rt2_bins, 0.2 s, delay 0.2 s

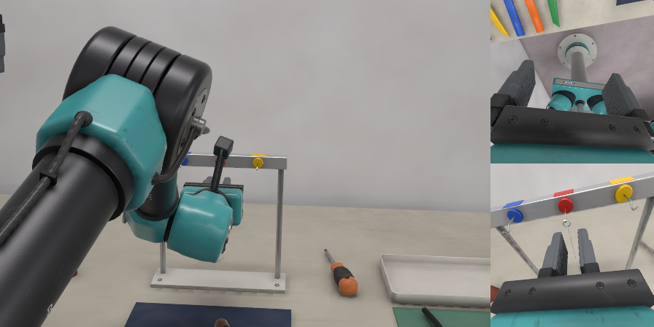R 903 -31 186, 95 32 0, 32 -95 -1, 18. L 573 180 420, 0 0 -100, 0 -100 0, 94. Camera -61 -495 525, 89 38 -26, 40 -92 2

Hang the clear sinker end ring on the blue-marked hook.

0 128 128 128 128 128 128 254 128 128 128 128 128 128 0
